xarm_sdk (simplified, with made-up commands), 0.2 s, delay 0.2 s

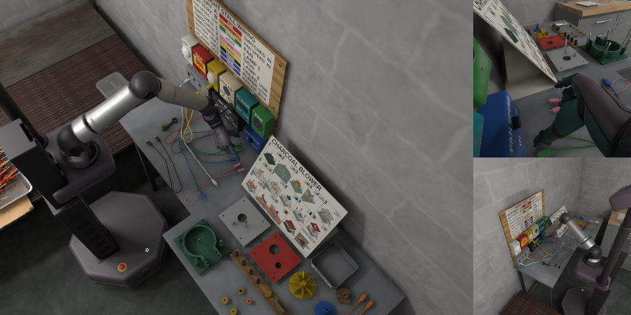R 622 -279 98, 49 -38 -79, -62 -79 0, 73, tips 15 -13 123, 15 107 123, 6 43 74, -9 40 66, -21 40 59. Base. Camera 27 -1000 1634, 32 39 -87, 79 -61 1
arm.set_servo_cartesian([622.2, -279.4, 97.9, -179.9, -38.1, -38.1])
arm.set_gripper_position(646)
arm.move_thumb(15.0, -12.9, 122.7)
arm.move_index(15.4, 106.8, 123.2)
arm.move_middle(6.3, 43.4, 74.3)
arm.move_ring(-9.5, 40.3, 65.7)
arm.move_little(-21.4, 39.9, 58.6)
base.move(0.0, 0.0, 0.0)

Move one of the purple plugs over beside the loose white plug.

arm.set_servo_cartesian([601.6, -251.1, 95.8, -180.6, -37.9, -33.5])
arm.set_gripper_position(405)
arm.move_thumb(15.0, 6.0, 120.1)
arm.move_index(15.2, 87.9, 122.9)
arm.move_middle(6.3, 43.3, 74.7)
arm.move_ring(-9.5, 40.6, 65.7)
arm.move_little(-20.6, 38.5, 59.8)
